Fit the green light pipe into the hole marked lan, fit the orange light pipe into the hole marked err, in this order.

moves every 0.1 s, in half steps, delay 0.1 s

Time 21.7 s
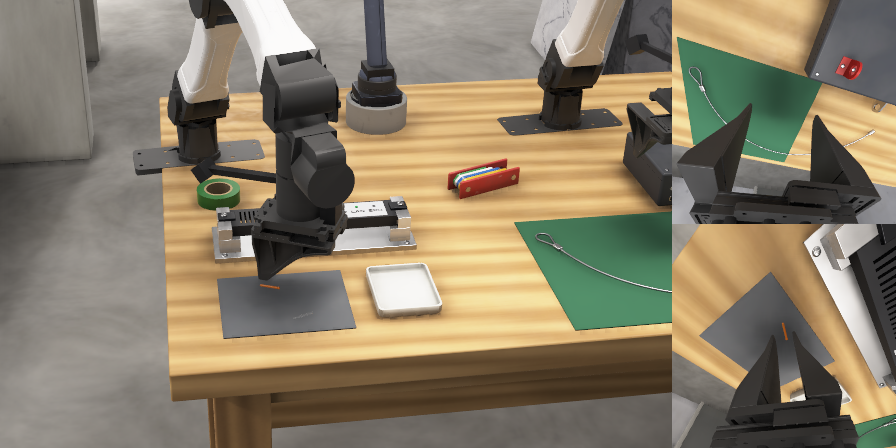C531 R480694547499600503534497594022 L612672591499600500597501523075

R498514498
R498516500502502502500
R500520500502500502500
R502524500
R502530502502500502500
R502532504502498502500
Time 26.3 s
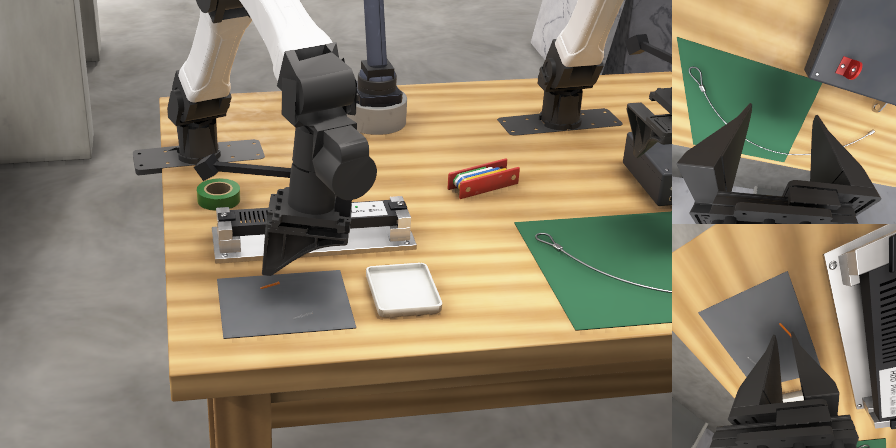C531 R480692547487599499517503598018 L612672591499600500597501523075

R498500498472602516500
R496498496468602513500
R498494494462600511500
R498494492456600507500
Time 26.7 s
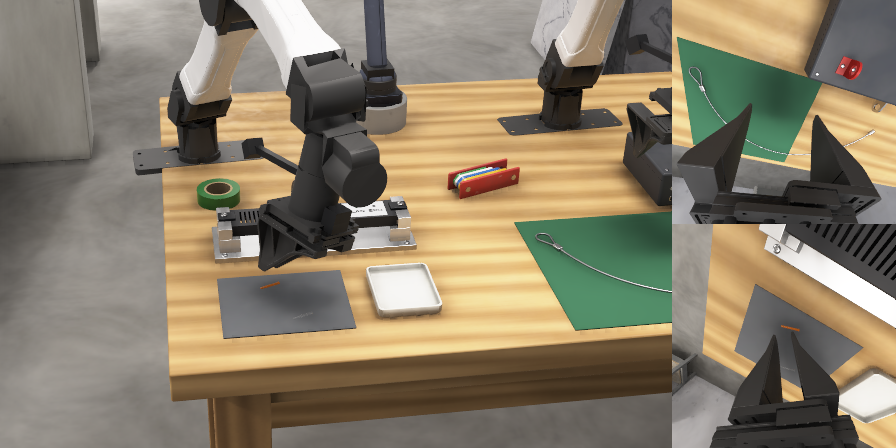C531 R480691547475596492575525561018 L612672591499600500597501523075

R494498494454600505500
R492498496452600503500
R494492498448598501500
R502486496442594499500
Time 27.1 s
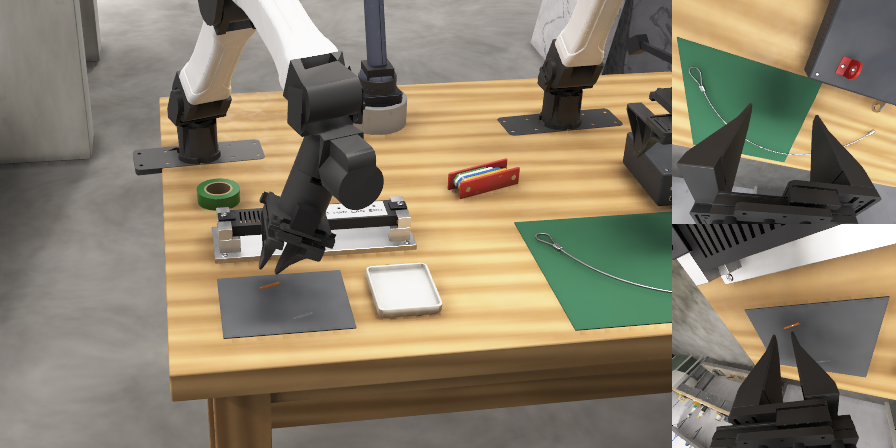C531 R480693547462591485593537493018 L612672591499600500597501523075

R502488494436592495500
R500492492436588493500
R502498494440578493500
R506500494448564493500
